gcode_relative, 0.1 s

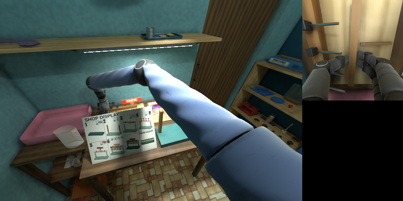R 893 228 34, 1 1 -100, -100 0 -1, 17, tips 0 -20 177, 15 20 179, -15 20 179. Base. Head -11 37. Camera 144 -17 745, 78 -15 -61, -18 -98 0

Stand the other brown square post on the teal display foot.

G91 G1 X0.0 Y0.0 Z0.0 A0.0 B0.0 C0.0 S0.0
M100 (thumb) 0.0 11.0 -4.8
M100 (index) 0.0 -9.1 -2.8
M100 (middle) 0.0 -8.1 -2.8
